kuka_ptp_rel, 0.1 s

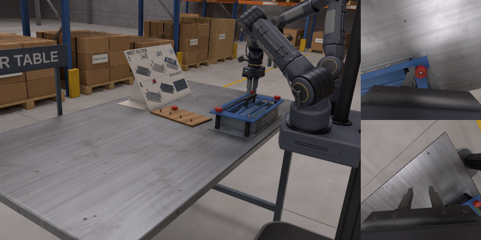R joints 10 10 -15 98 -18 65 -73, 390 -414 192, 0 0 -100, -82 57 0, 39. L joints -28 63 32 80 -46 67 -126, 400 -161 94, 0 -1 -100, -37 -93 1, 27. Torso joints 540. Base. Camera -144 1409 491, 49 -81 -33, -85 -53 5

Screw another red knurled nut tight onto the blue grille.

L: PTP_REL {A1 0.80, A2 0.52, A3 1.43, A4 -0.06, A5 -1.17, A6 0.72, A7 -7.76}
L: GRIP(21.4)
